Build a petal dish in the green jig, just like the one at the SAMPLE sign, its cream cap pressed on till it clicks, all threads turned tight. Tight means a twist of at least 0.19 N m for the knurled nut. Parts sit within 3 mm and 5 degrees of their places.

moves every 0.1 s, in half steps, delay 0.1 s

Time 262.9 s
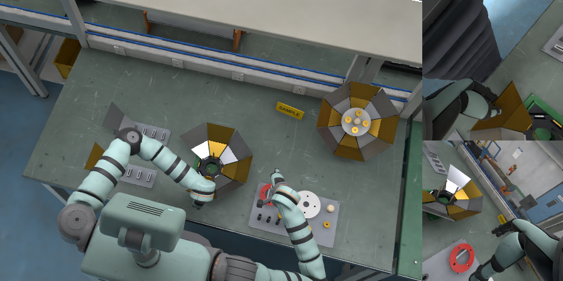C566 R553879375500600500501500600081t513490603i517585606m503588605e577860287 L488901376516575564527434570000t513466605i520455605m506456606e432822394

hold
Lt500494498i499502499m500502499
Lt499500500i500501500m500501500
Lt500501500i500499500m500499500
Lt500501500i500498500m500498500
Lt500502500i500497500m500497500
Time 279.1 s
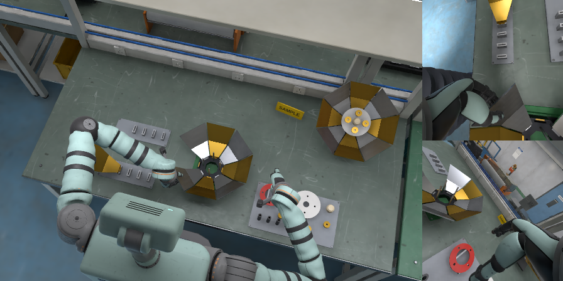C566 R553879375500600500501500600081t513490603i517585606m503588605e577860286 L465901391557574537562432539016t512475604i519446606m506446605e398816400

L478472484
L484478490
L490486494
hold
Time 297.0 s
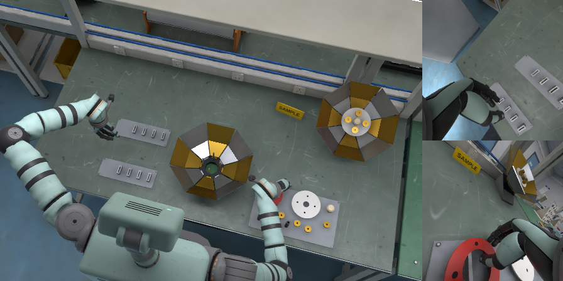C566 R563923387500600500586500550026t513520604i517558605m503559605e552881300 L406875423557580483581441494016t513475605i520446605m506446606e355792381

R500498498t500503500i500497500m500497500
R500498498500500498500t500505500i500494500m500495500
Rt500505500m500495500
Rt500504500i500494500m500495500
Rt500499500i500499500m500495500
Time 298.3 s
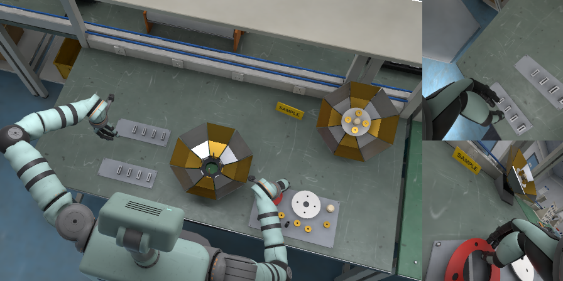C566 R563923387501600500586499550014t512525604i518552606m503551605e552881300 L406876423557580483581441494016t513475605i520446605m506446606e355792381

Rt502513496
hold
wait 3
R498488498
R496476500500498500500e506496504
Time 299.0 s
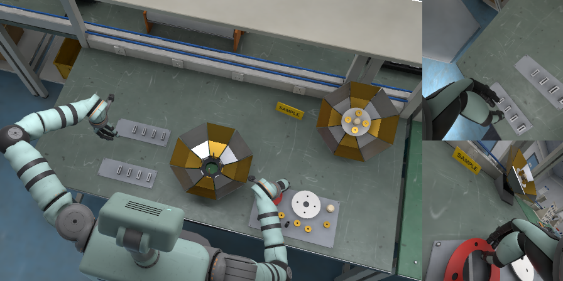C566 R563923386501600500586499550014t513525604i518551606m503551605e552881300 L406876423557580483581441494016t513475605i520446605m506446606e355792381

R484454506500490502500e510494508
R470434512500480502500
R460418517500474502500
R452412519498470502500
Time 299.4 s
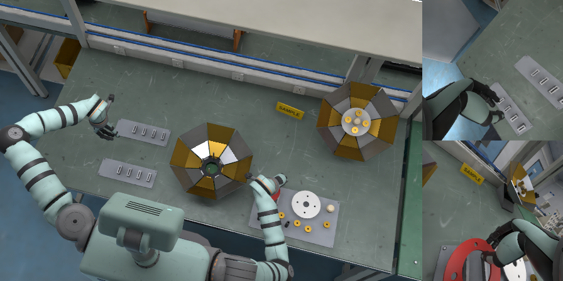C566 R558912389500600501581500559014t513525604i518551606m503551605e553881301 L406875423557580483581441494016t513475605i520446605m506446606e355792381

R446418521498466502500e501492540
R442426525498462502500e503488544
R434444529496456502500e501486546
R422462533496450502500e501484546
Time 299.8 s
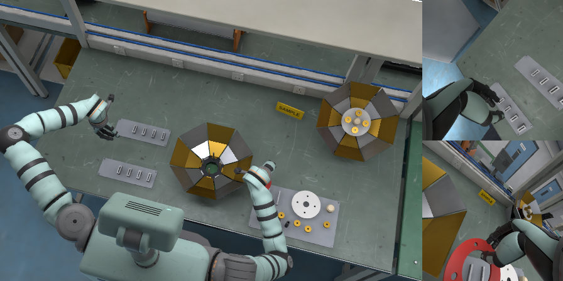C566 R546895394499600499561502579014t513525604i518551606m503551605e553879309 L406875423557580483581441494016t513475605i520446605m506446606e355792381

R414480537496444502500
R409492539496440502500i499489496
R405496539496440504500
R405498539496440504500
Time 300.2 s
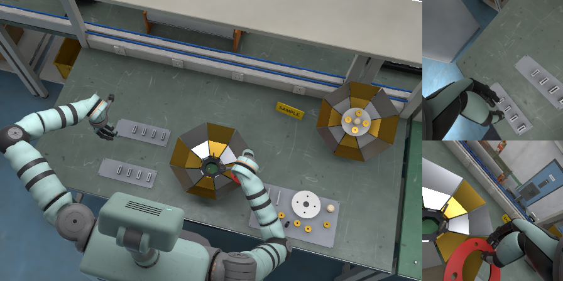C566 R526891403500600495522505597014t513525604i518551605m503551605e552875319 L406876423557580483581441494016t513475605i520446605m506446606e355792381

R405498541496438502500
R405498541496438502500
R407498539498440502500
R412502535498444502500
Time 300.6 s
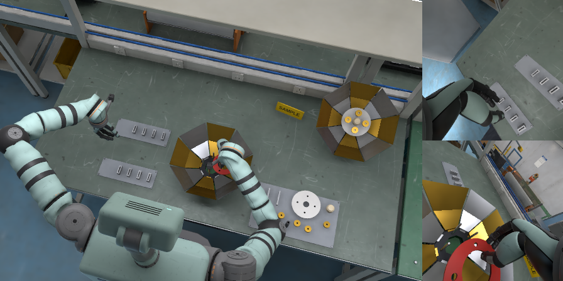C566 R505891412503600491475509596014t513525604i518551605m503551605e548870333 L406876424557580483581441494016t513475605i520446605m506446606e355792381

R436518525498458500500
R462532515500476500500
R484532504502490502500
R498524498
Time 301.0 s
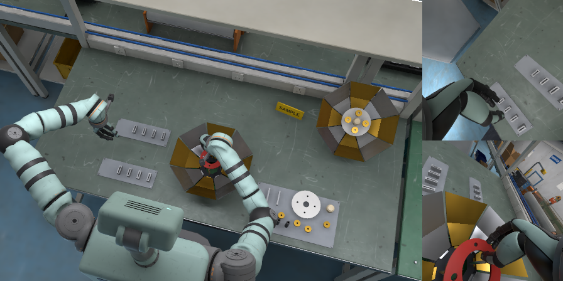C566 R492896418506599491450510586014t513525604i518551605m503551605e541867342 L406876424557580483581441494016t513475605i520446605m506446606e355792381

R502512496
R502502498500500500500
hold
hold
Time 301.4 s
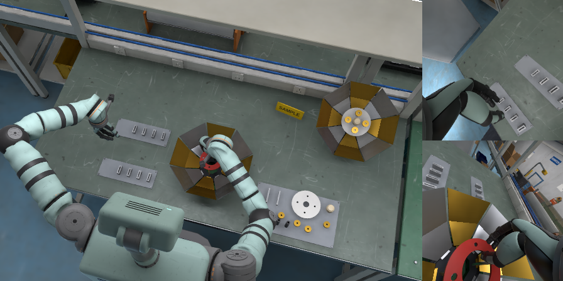C566 R492899418505599491450510586014t513525604i518551605m503551605e540868341 L406875423557580483581441494016t513475605i520446605m506446606e355792381

R500500498498502502500
R502506500496502506500t502514496m501497499
R502508500496502504500
R502508498498502502500
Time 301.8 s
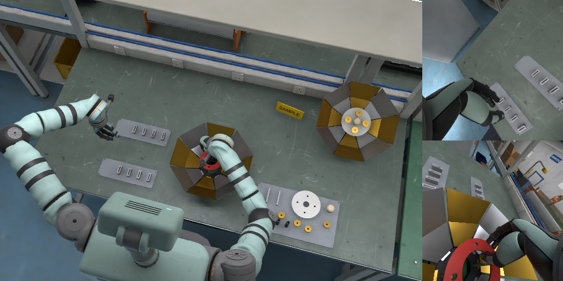C566 R492901418503599489450511586014t513525604i518551605m503551605e540868341 L406876424557580483581441494016t513475605i520446605m506446606e355792381

R502508498502500504500
R500508496506500504500
R502506496510500504500
R502504496510500506500
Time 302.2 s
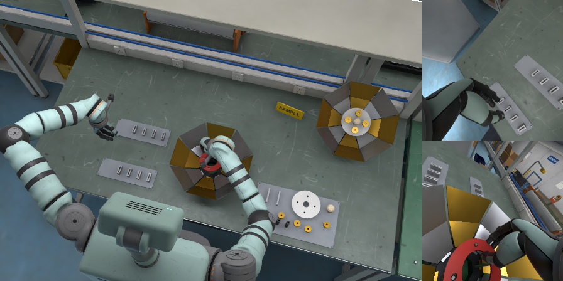C566 R492903418500600492451507587014t513525604i518551605m504551605e540869339 L406876423557580483581441494016t513475605i520446605m506446606e355792381

R502502496508500506500
R502502496506500504500
hold
hold
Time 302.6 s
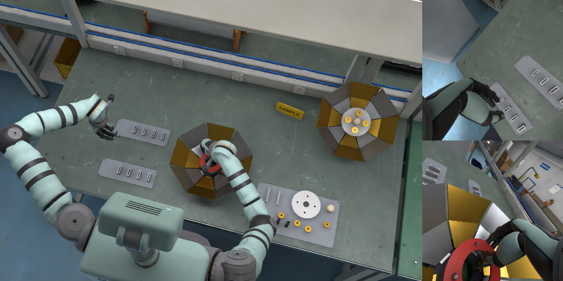C566 R492904418497600497450501587014t513525604i518551605m504551605e541871336 L406876424557580483581441494016t513475605i520446605m506446606e355792381

hold
R502504498
R502510498
R500520496
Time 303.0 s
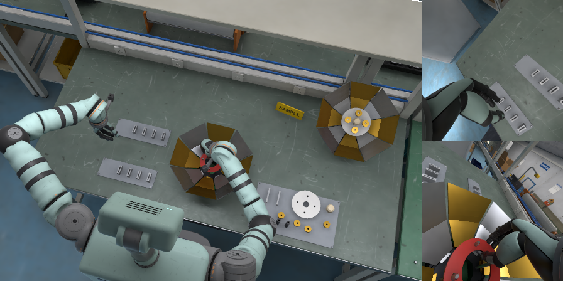C566 R492905418497600497451501587014t513525604i518551605m504551605e541872336 L406876424557580483581441494016t513475605i520446605m506446606e355792381

R500532496502500500500
R502536498
R502532498502500498500
R500524498
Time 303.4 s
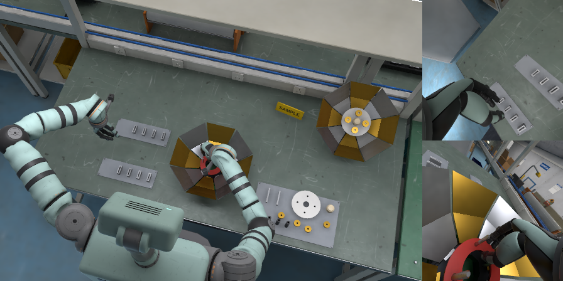C566 R492913418497600498451501587014t513525604i518551605m504551605e539873334 L406876424557580483581441494016t513475605i520446605m506446606e355792381

R500512498
R502504498
hold
hold
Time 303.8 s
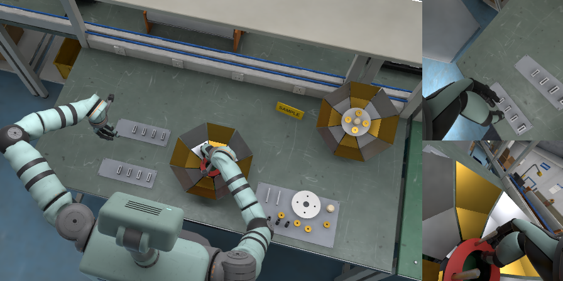C566 R492916418498600498451501587014t513525604i518551605m504551605e538874334 L406876424557580483581441494016t513475605i520446605m506446606e355792381

hold
Rt501507498i499494498m500499500
Rt500501500i500499500m500499500
Rt500499500i500501500m500501500
Rt500499500i500502500m500502500
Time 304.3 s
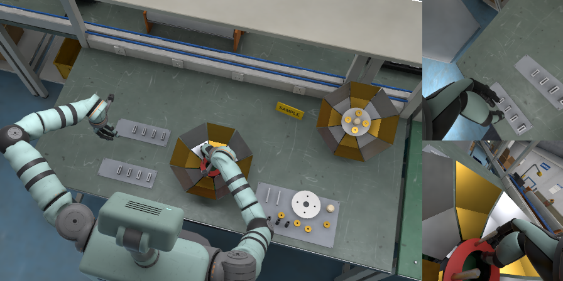C566 R492916418498600498451501587016t513523605i518552606m504552605e539874334 L406876424557580483581441494016t513475605i520446605m506446606e355792381

Rt500498500i500502500m500503500
Rt500498500i500503500m500503500
Rt500498500m500503500
Rt500499500i500503500m500503500
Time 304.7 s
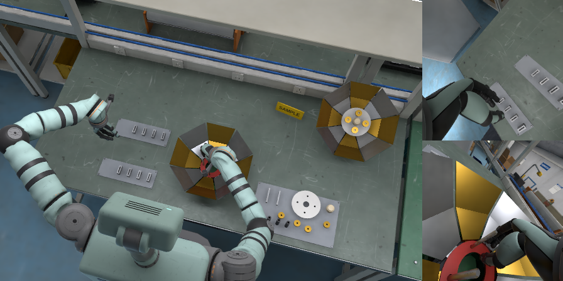C566 R492916418498600498451501587021t513521605i518555606m504555605e539874334 L406876424557580483581441494016t513475605i520446605m506446606e355792381

Rt500501500
Rt500501500
R500492496i499501500
R500484496
R502468498
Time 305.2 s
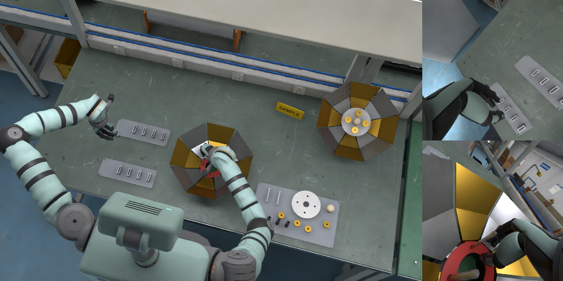C566 R492915418498600498451501587023t513521605i518557606m504557605e539874334 L406876424557580483581441494016t513475605i520446605m506446606e355792381

R502448498
R502438498
R502436498
R500444498
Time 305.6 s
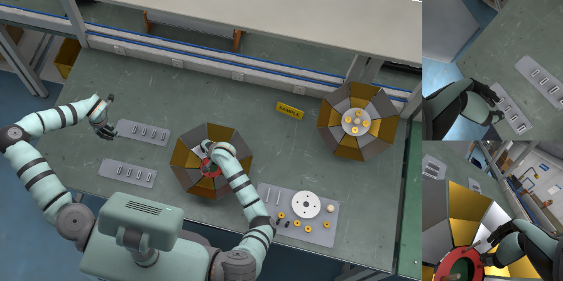C566 R492904418498600498451500587023t513521605i517557606m504557605e541872335 L406876424557580483581441494016t513475605i520446605m506446606e355792381

R500462498
R502478498
R502490498
hold
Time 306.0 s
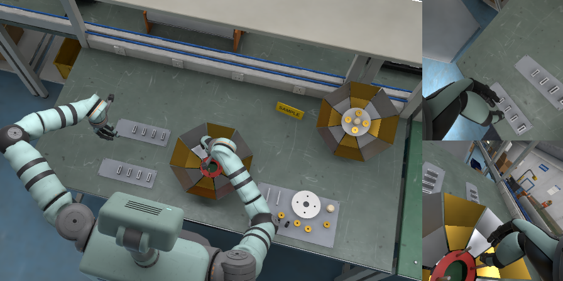C566 R492897418498600498451500587023t513521605i517557606m504557605e542870337 L406876424557580483581441494016t513475605i520446605m506446606e355792381

hold
R506478490500502500500m500501500
R514460482500504500500
R532462464500508500500
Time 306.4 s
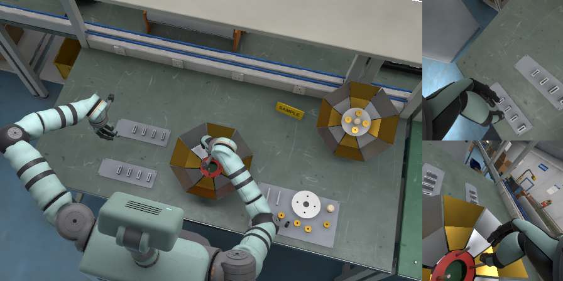C566 R493894417498600498452501587023t513521605i517557606m504557605e543869338 L406876424557580483581441494016t513475605i520446605m506446606e355792381

R547470443500514500500e535514458
R557480431500518500500e539520439
R563492423500518500500
R567496421500520498500
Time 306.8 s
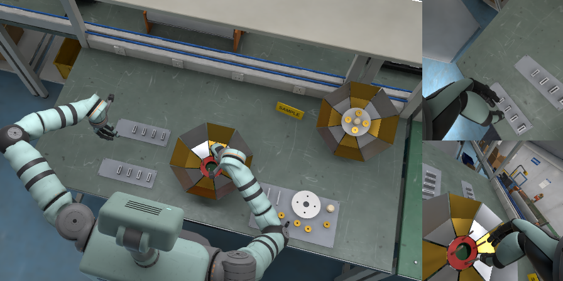C566 R504889404498600499462500592024t513522605i517557606m504558605e550872329 L406875423557580483581441494016t513475605i520446605m506446606e355792381

R567496421498520498500
R565498423498520500500
R565498423500520498500
R563502423500520498500e529498412
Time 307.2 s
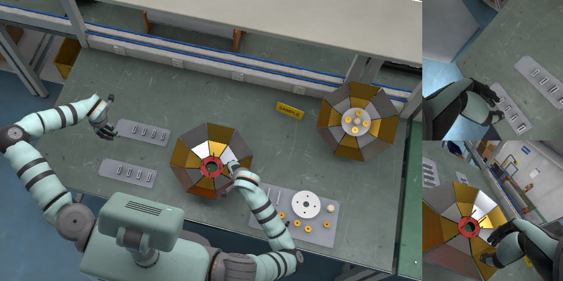C566 R518888387498600500476499597024t513522605i517557606m504558605e561873310 L406876423557580483581441494016t513475605i520446605m506446606e355792381

R561510427498518498500e519498410
R555520433498516498500
R551530439498514498500
R547544445500512500500
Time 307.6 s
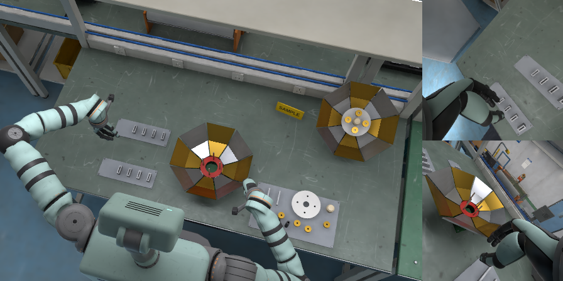C566 R531892372499600500489500599024t513522605i517557606m504558605e565873289 L406875423557580483581441494016t513475605i520446605m506446606e355792381

R541552449500510500500
R535552456500510498500
R529546462500508498500
R522532472500506498500
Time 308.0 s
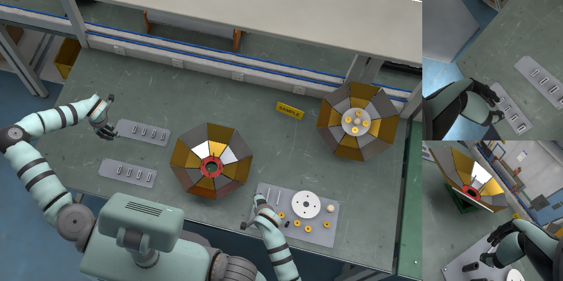C566 R540903362499600500497500600024t513522605i517557606m504558605e564871271 L406875423557580483581441494016t513475605i520446605m506446606e355792381

R514518484
R506508492
hold
hold
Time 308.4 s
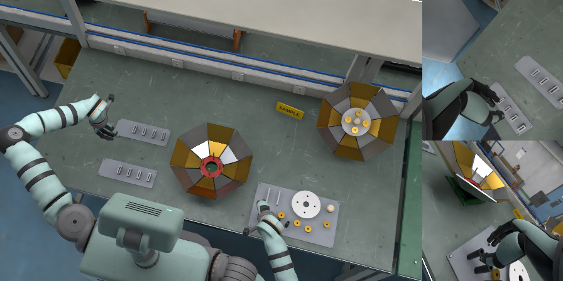C566 R542907359500600500499500600024t513522605i517557606m504558605e562870265 L406875423557580483581441494016t513475605i520446605m506446606e355792381

hold
R498512498i500499500m500499500
R498528498500502500500
R498534498
R498534498
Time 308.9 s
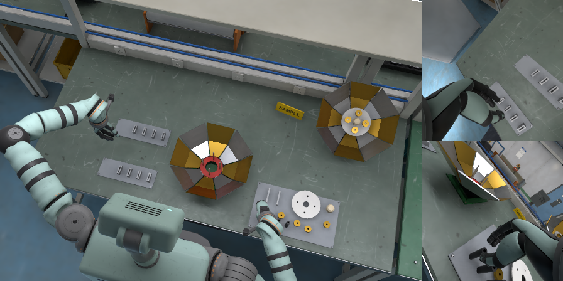C566 R542911359500600500500500600023t513522605i517557606m504557605e560871264 L406875423557580483581441494016t513475605i520446605m506446606e355792381

R500526498
R500514498
R500504498
hold
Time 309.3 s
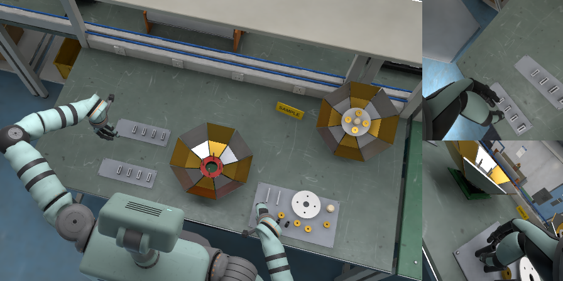C566 R542917359500600500500500600023t513521605i517556606m504557605e558873264 L406875423557580483581441494016t513475605i520446605m506446606e355792381

R500498498t500504500i500496500m500497500
Rt500506500i500494500m500495500
Ri500494500
Rt500505500i500494500m500495500
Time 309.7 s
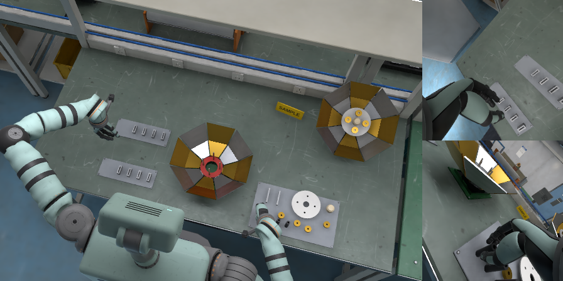C566 R542917359500600500500500600015t513525605i517552606m504554605e558873263 L406875423557580483581441494016t513475605i520446605m506446606e355792381

Rt500505500i500494500m500495500
Rt500505500i500494500m500495500
Rt500501500i500493500m500499500
Rt500505498i500496498m500499499
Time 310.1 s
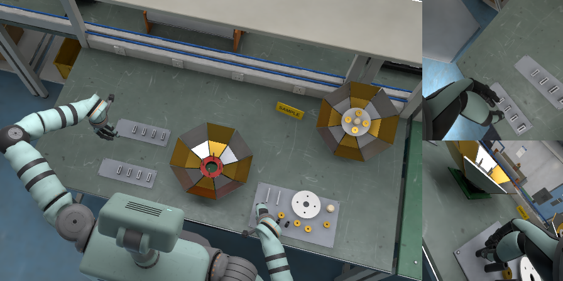C566 R542917359500600500500500600008t513528605i518547606m504550606e558873263 L406875423557580483581441494016t513475605i520446605m506446606e355792381

Rt501510496i500495497m500498498
Rt500509497i500498498
Rt500507498m500496498
Rt500505499m500495499
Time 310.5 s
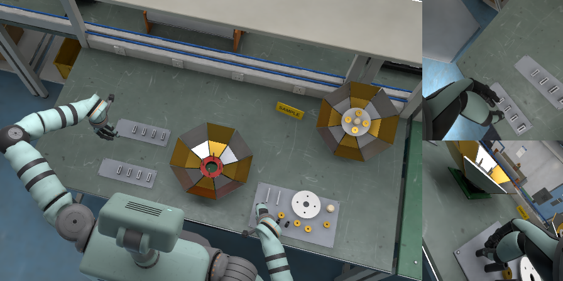C566 R542917359500600500500500600004t513531604i518544605m504551605e558873263 L406875423557580483581441494016t513475605i520446605m506446606e355792381

Ri500498500
hold
hold
R500490498t500506498m500495498
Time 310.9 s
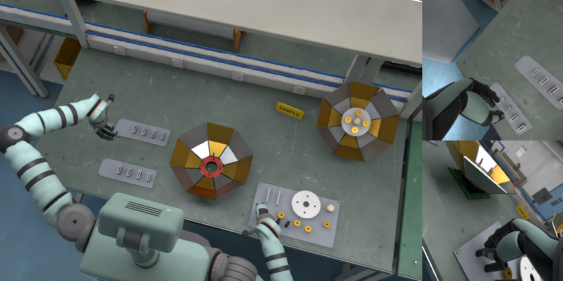C566 R542917359500600500500500600004t513531604i518544605m503550606e558873263 L406875423557580483581441494016t513475605i520446605m506446606e355792381

R500478498i499498499
R498464500
R494450504500498500500
R482430516500496500500t500507498
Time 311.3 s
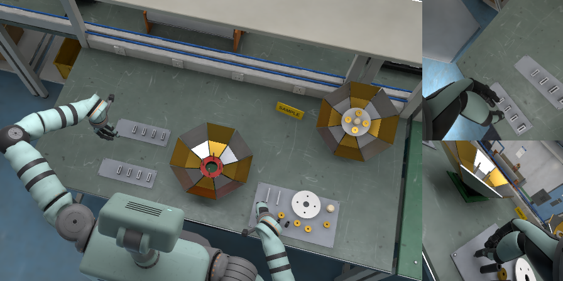C566 R542911359500600500500500600004t513531604i517544605m503550606e559872264 L406875423557580483581441494016t513475605i520446605m506446606e355792381

R470416528500494500500e521504560
R462412537498494500500i500497499e521506580
R459416539498492502500t499507498m501494497
R453430545500490502500
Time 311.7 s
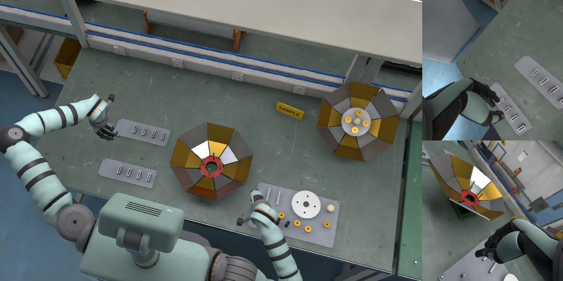C566 R535894366500600500495500600003t513531604i517544605m503550606e564872276 L406875423557580483581441494016t513475605i520446605m506446606e355792381

R445448551500490500500
R437466559500488500500
R431482565500486500500e467512602
R425492569502486502500
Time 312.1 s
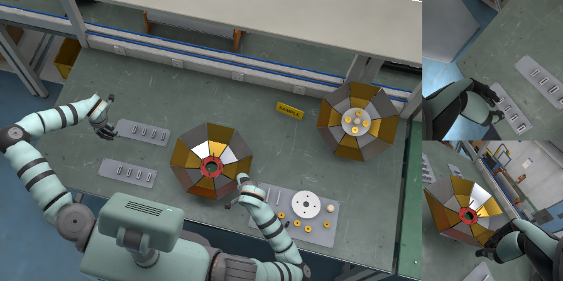C566 R522884379500600499487501599003t513530605i518543605m504550605e565872299 L406875423557580483581441494016t513475605i520446605m506446606e355792381

R425496571502486502500
R425498571502486500500
R425498569502486500500
R425498569502486502500
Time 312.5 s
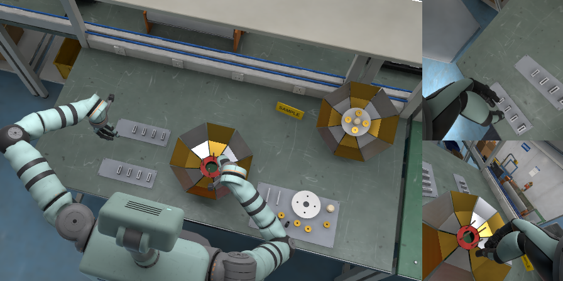C566 R505884395501600499476501597003t513530605i518543605m504550605e555873320 L406876424557580483581441494016t513475605i520446605m506446606e355792381

R427498569502486502500
R437506559502488502500
R453518545502490502500
R474524524
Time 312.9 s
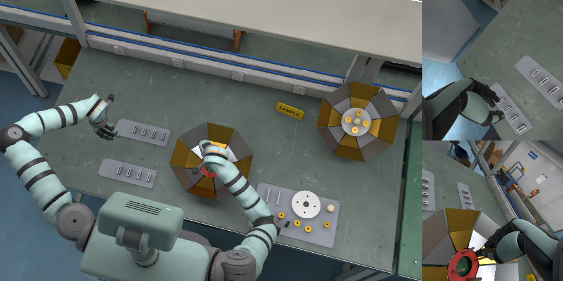C566 R490885410500600499467501594003t513530605i518543605m504549605e544870336 L406876424557580483581441494016t513475605i520446605m506446606e355792381

R494526504
R502518496
hold
Rt499509497i500499499
